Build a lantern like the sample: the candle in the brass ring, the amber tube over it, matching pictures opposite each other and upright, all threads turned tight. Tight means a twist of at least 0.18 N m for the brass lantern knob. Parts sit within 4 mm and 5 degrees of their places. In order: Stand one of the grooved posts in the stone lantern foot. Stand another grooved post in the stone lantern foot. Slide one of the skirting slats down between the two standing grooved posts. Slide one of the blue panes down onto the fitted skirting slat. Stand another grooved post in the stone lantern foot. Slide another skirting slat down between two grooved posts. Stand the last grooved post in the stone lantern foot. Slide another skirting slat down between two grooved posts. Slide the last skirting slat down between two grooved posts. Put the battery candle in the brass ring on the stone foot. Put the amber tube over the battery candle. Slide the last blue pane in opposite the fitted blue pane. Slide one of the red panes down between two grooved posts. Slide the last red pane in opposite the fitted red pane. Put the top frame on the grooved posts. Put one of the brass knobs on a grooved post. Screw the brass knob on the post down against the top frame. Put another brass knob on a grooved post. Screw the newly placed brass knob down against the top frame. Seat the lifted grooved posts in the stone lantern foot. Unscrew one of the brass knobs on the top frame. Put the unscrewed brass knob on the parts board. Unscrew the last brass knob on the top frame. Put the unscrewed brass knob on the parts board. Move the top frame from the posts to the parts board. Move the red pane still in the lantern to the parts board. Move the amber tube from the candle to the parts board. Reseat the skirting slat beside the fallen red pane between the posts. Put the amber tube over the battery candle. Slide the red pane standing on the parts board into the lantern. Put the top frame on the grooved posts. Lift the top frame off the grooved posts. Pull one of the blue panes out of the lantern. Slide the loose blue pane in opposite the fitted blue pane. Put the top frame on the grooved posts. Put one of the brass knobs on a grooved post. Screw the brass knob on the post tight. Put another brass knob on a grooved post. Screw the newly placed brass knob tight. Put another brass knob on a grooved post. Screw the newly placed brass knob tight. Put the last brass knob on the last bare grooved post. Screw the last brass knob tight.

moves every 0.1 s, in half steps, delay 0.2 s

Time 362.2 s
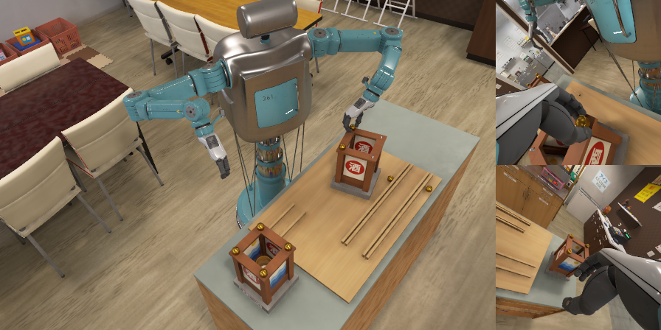C547 R454738470500600500541500409046t515516624i521577625m505577625e380705525 L583763538500600501588500547022t515474625i524437626m507439626e631713613

L500500500500612500500t499500500m500502499
L500500500500612500500t499495499i500504499m500502499
L500500500500612500500t500490498i499506498m500504498
L500500500501610498500t501486497i499508498m500506498e467492414
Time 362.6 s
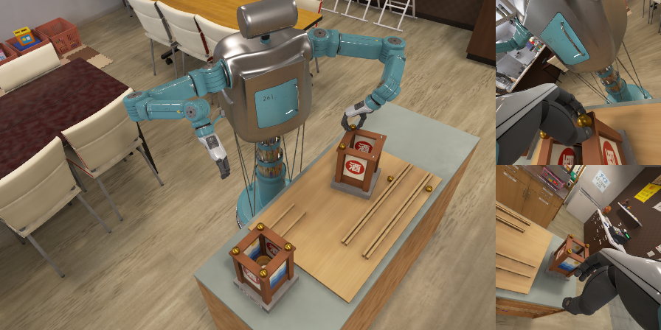C547 R454738470500600500541500409046t515516624i521577625m505577625e380705525 L583763538500600500597500478021t516474624i524436626m506441625e629716595

L500500500501610498500t500493499i499505499m500503499e470460424
L500500500499612497500t500495499e468436429
L500500500498612499500t500498499i500504499m500501499e466420439
L498500499500610500500t500499500i500503499e464416449
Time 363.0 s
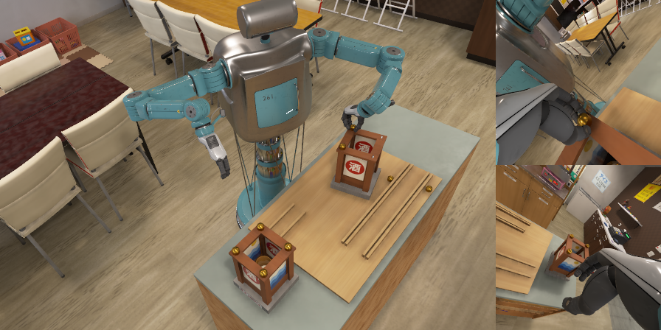C547 R454738470500600500541500409046t515516624i521577625m505577625e380705525 L583763538500600500550500414016t516471624i524437626m506442625e623714576

L500500500500610500500i500502499m501500500e462418459
L500500500500610500500e463428473
L500500500500604500500t500499499
L500500500500564500500t500499500i500501500m499500500
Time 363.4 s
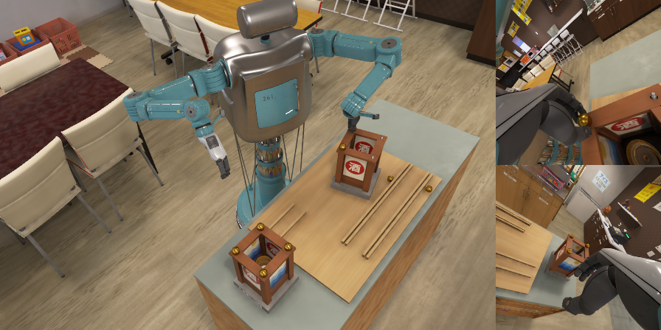C547 R454738470500600500541500409046t515516624i521577625m505577625e380705525 L583763538500600499481499402018t516473624i524437626m506442624e615697565

L501500498500512500500t500501500i500501500
L501502498500454500500t500501500i500499500m499499500e500504500
L500502500499412502500t500502500i500498500m500498500
L501500498499392502500t500503500i500497500m500497500e518512515
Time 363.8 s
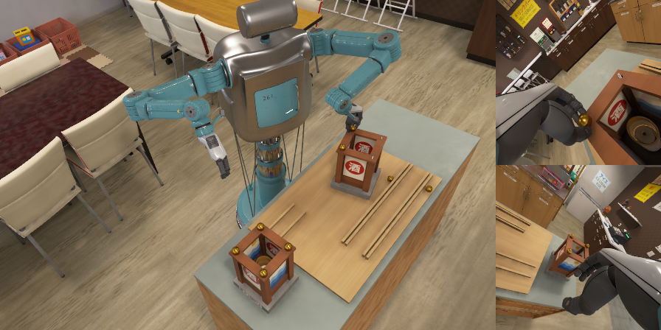C547 R454738470500600500541500409046t515516624i521577625m505577625e380704525 L583763538500600499431500428019t516473624i524436626m506442625e613691564

L501500498500388500500t500506500i500493500m500493499
L502500501502388501500m500489499e526510532
L502500501502390501500t500502500m501489500
L502500501500390500500t500499500m501495501
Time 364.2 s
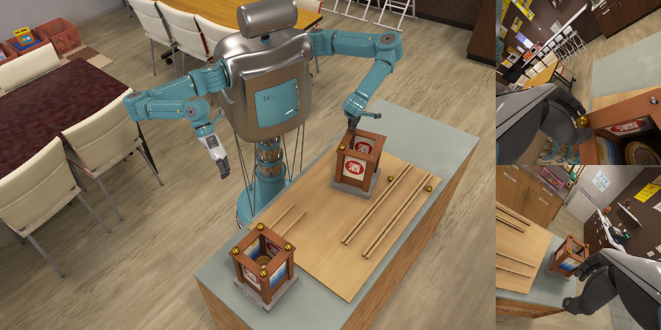C547 R454738470500600500541500409046t515516624i521577625m505577625e380705525 L583763537501600499496499400027t515477624i524433626m506437625e616694567

L501500503500390500500t500498500e541506572
L501498503500390500500
Re501500498 L500498500500390500500t500497500i500502500m500502500e535502591
L499500502500390500500t500497500
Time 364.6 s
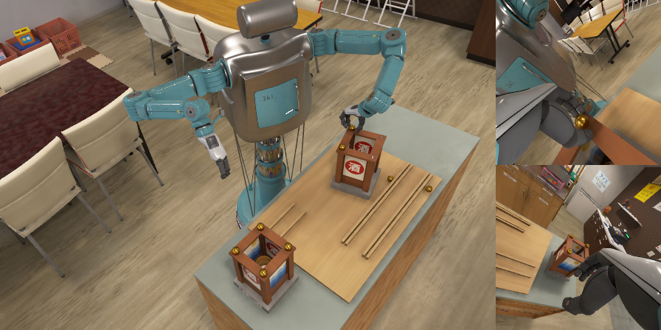C547 R454738470500600500541500409046t515516624i521577625m505577625e380704525 L583763538501600500571500429035t515478624i524429626m507428625e623696579

L499500502500390500500t500493499i499505499m500504499e523502599
L501500503500388500500t500497500i500505500m500505500
L499500502497396501500t500497500i500505500m500505500
L498500499497438501500t500498500m500504500
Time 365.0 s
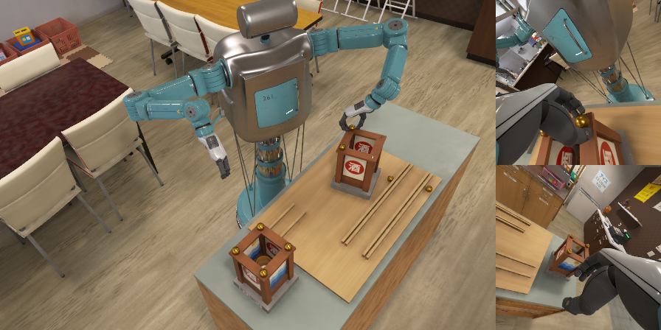C547 R454738470500600500541500409046t515516624i521577625m505577625e380704525 L583763538501600501600499503029t516475624i524431625m507430625e630696599

L499498497499488502500t499497500m500503500
L501500498502544501500t500497499i499502499m500502499
L501502498500588500500t500491498i499505499m499505498
L501500498500608500500t501486496i499508498m499507497
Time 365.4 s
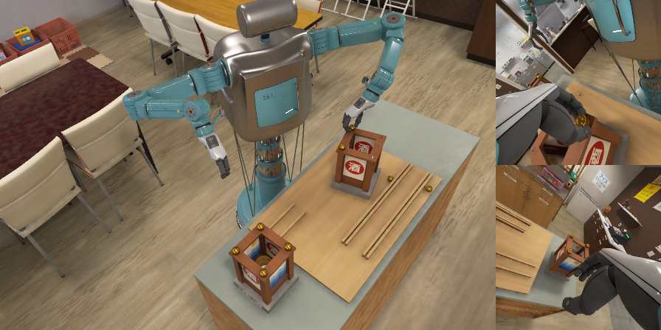C547 R454738470500600500541500409046t515516624i521577625m505577625e380704525 L583763538500600500588500547021t516472624i524436625m507435625e631697610

L499500497500612500500i499507498e480498398
L498500499500612500500t500485496i499508498m500508498
L498500499500612500500e466492405
L498500499501612498500i499508498
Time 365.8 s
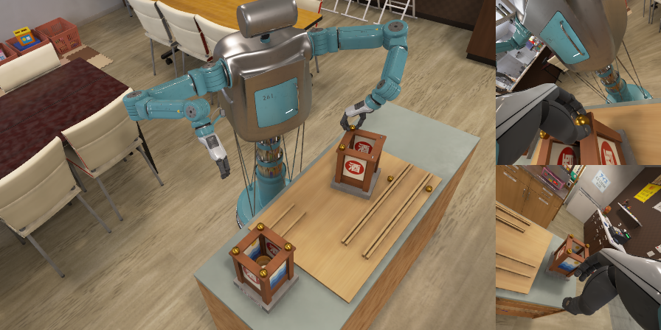C547 R455738470500600500541500409046t515516624i521577625m505577625e380704525 L583763538501600500598499478018t516470624i524438625m506436625e629698593

L499500497501612498500t500487496i499507498m500507497e457482419
L499500497501612498500t499490498i499505499m500505498
L500500500499612497500t499493498i499504499m500504498e462482444
L499500502499612497500t499495499i499503499m500503499
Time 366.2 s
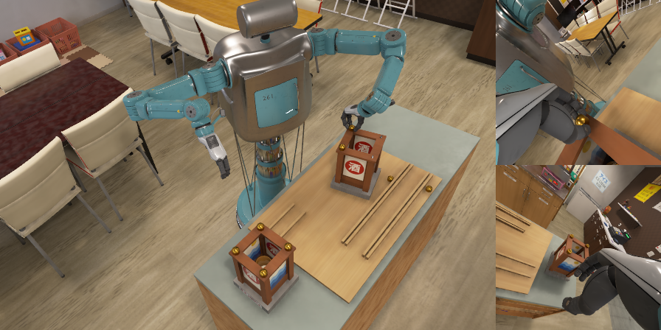C547 R454738470500600500541500409046t515516624i521577625m505577625e380704525 L583763538500600500551500414017t516470624i524438625m506437625e621696575

L500500500501612498500t499496499i500502499m500502499e471486465
L498500499501612498500t499497499i500501499
L500500500500604500500m500501499
L500500500500566500500t499496499m500502499e496488499
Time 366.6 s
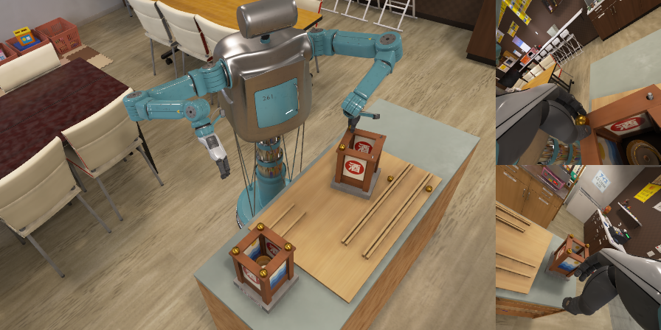C547 R454738470500600500541500409046t515516624i521577625m505577625e380704525 L583763538500600499471499404019t516471624i524438625m506437625e614693565

L500500500500524500500t499492498i499503499m500504499
Lt499488497i499506499m500506498
Lt500486496i499507499m500507498
Lt500490497i499505499m500505498
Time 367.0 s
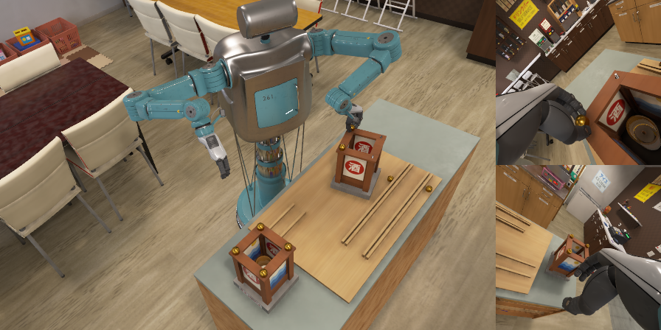C547 R454738470500600500541500409046t515516624i521577625m505577625e380705525 L583763538500600499428500430019t516471624i524437625m506436625e613691564

L499500502500498500500t500497499i500501499m500502499
L500500500500488500500t500501500i500499499m500499500
L500500500500450500500t500502500i500498500m500498500
L500500500500412500500t500502500i500497500m500498500e510512506
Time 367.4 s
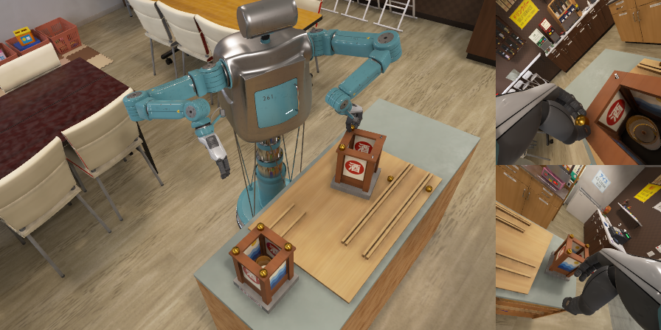C547 R454738470500600500541500409046t515516624i521577625m505577625e380705525 L583763538500600499429500430018t515470624i524438625m506436625e613691564

L501500498500394500500t500503500i500497500m500498500
L503500499500390500500t500505500i500495500m500495500e524514527
L502502501500388500500t500504500i500495500m500495499
L502500501500388500500m500496500e533506547
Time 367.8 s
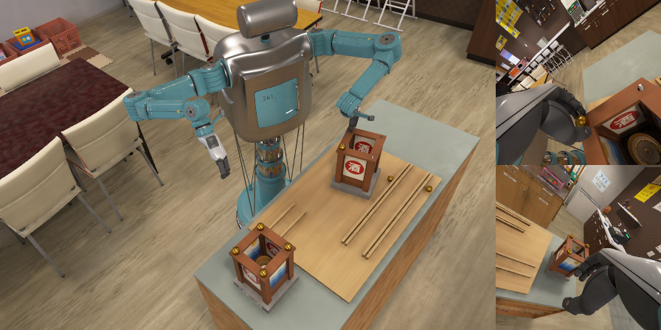C547 R454738470500600500541500409046t515516624i521577625m505577625e380704525 L583763538500600500475500403024t515473624i524435625m507433625e615694565

L502500501500390500500m500499500
L502500501500390500500i500499500e539502569
L501500503500390500500
L500498500500390500500t500499500i500501500m500502500
